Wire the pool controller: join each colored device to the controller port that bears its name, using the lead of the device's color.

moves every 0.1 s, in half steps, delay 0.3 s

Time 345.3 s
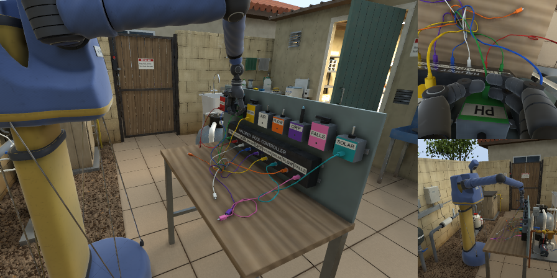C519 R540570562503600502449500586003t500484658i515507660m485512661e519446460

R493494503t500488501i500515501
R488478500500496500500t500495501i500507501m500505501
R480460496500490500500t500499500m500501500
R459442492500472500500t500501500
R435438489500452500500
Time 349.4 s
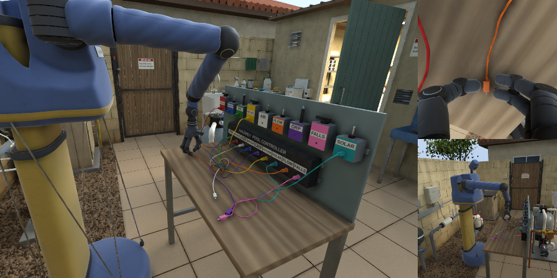C519 R475631557500600500442500418021t500477659i515521660m485522660e514477481

R498508500t500503500i500495500m500495500e500526492
R498502500t500504500i500495500m500495500
R498502502t500504500i500495500m500495500
R498502502t500499500i500495500m500499500
Ri500495500m500501500
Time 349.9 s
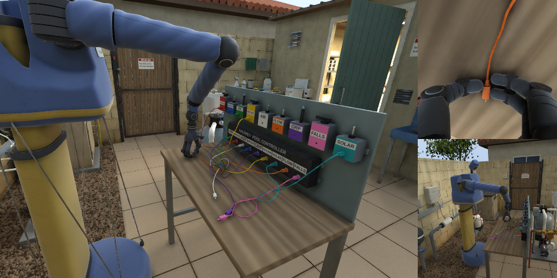C519 R475636558499600500444500417011t500481659i515514660m485515660e514485478

Ri500495500
Ri500495500
Ri500495500
Ri500495500
Ri500495500
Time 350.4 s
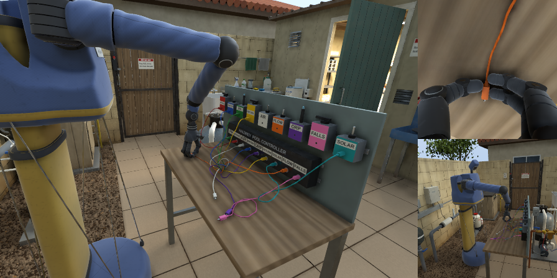C519 R475636558500600500444500417008t500480658i515509660m485514660e514485479

Rt500509496i500495497m500494497
Rt500516492i500490493m500488494
Rt500522487i500485489m500483490
Rt500520488i500485490m500483491
hold
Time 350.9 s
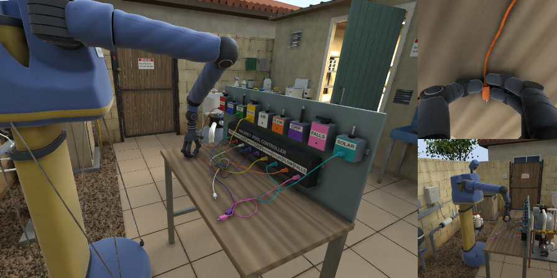C519 R475636558500600500444500417004t500483657i515506659m485514659e514485479

R498498500
R498490500
R496474497t500517490i500486492m500484492
R494450489500506500500t500514492i500488493m500486493
R492428478500512500500t500513493i500489494m500487494
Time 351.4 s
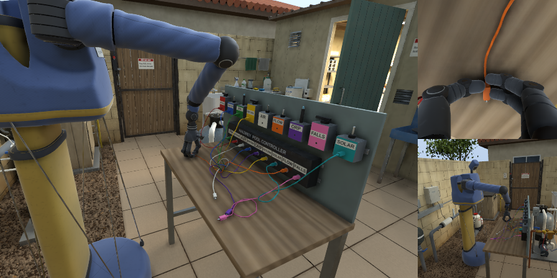C519 R475636558499600500444500417003t500484657i515505659m485514660e514485478

R493414464498522500500t500514492i500488493m500486493
R491408451498532500500t500516491i500486492m500484492e519442447
R492410439500540500500t500518489i500485490m500482490
R493414433500544500500t500519488i500484490
R500422427498548502500m500482490
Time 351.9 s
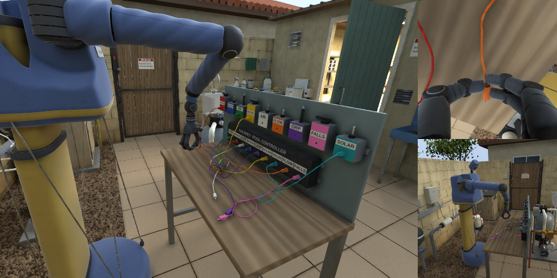C519 R474614548500600501429501430003t500484657i515505660m485514660e518473469

R509426422498548502500e514452409
R518430420498548502500
R526434420498546502500
R535442417498544502500
R541444418498542500500e496460389
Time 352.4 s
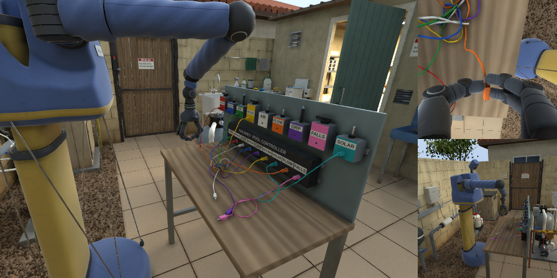C519 R476596530500600501407501463002t500484657i515505660m485514660e522460445

R545448419498540500500e490462388
R549448420498540502500e486468385
R554448421498540502500e482470386
R556454422498538500500t500518489i500485491e477474391
R560460424498538500500t500515492i500488493m500485493e472478393
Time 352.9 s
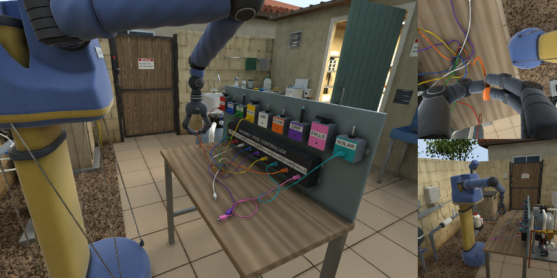C519 R490580505500600501400500505002t500484657i515505660m485514660e521450414

R567458430500540500500t500514492i500489493m500486493e469480402
R574462437500542500500
R582464445498544500500i500488493
R589472454498544500500
R596478466498544500500t500516491i500487492m500485492e485498462
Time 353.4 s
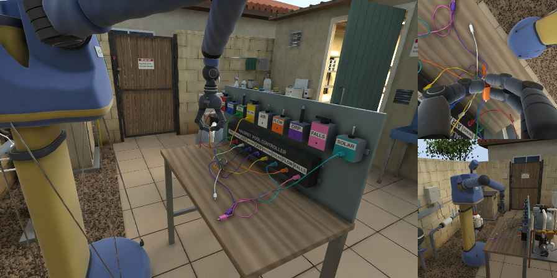C519 R506570488500600501408499538003t500484658i515505660m485514661e514444387

R602486480500544498500t500515491i500488492e493500484
R604492490500542498500t500515492i500488493e500504498
R604498500498540498500t500516491i500487492e509510516
R605502507498538498500t500518490i500486491m500483491e515514529
R603504514499532496500t500519488i500484490m500482490e517514538
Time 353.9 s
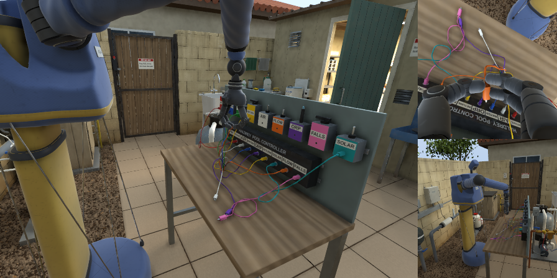C519 R534566479499600501431499572003t500484658i515505660m485514661e511443379

R597506517501526496500t500520487i500483489m500481489e518516542
R580508518500520498500e518516544
R564506519501512496500
R540506516
R522502513498502498500
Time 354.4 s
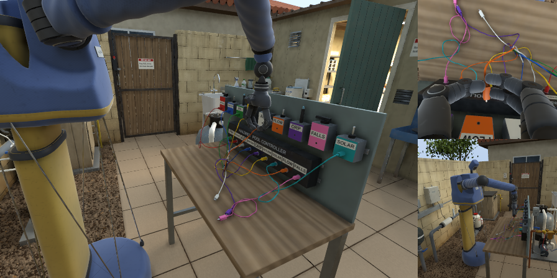C519 R560568483500600501454499589002t500485658i515505660m485514661e515446389

R507500507t500519488i500485490
R499498504500500498500t500516490i500487492m500484491
Rt500515491i500488493m500485492
hold
hold
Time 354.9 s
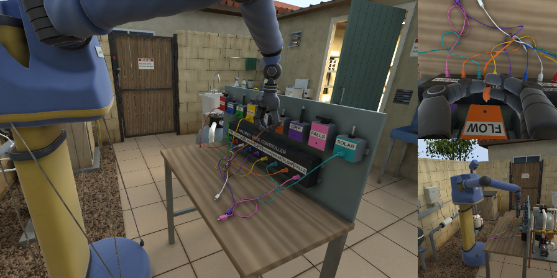C519 R567570485501600501456500590002t500484658i515505660m485514661e516447393

hold
R495496503
R495496503
hold
hold
R501498504
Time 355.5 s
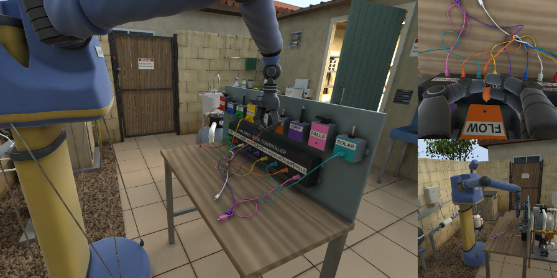C519 R567569485501600501456500590002t500484658i515505660m485514661e516447393

R509498506498502502500
R515498509498504502500
R518498512500504502500
R518498510
R515498507498502500500
R511498506
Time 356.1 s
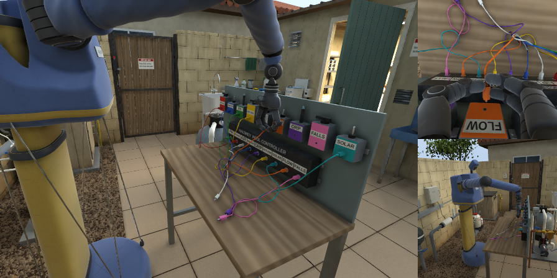C519 R570570487500600500458500591002t500484658i515505660m485514661e517448397

R509496508
R509494508
R509494506
R505496505t500516491i500487492m500484492
Rt500518489i500485491m500483491
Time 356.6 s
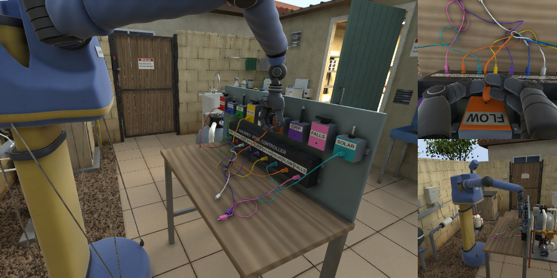C519 R574570489500600499459500591002t500484659i515505660m485514661e518448401

Rt500520487i500484489m500481489
Rt500521486i500483488m500480488
hold
Ri500483489
hold
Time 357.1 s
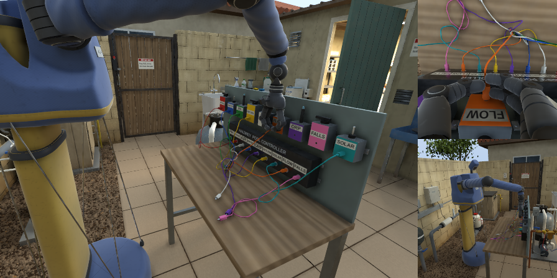C519 R575570489500600499459500591002t500485659i515505660m485514661e519448402

hold
R507494505503500496500
R513494509504500493500
R515494509
R515492509501500496500e502498511
